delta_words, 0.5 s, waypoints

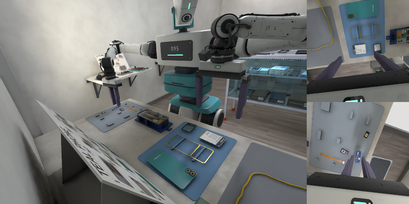R -279 364 870, 0 100 0, -81 0 59, 30. L 200 251 461, 0 100 0, -70 0 71, 128. Base. Camera 393, -4 40 92, 99 10 0

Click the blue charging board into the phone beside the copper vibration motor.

R left 1 down 17 near 1 L right 0 B500500500
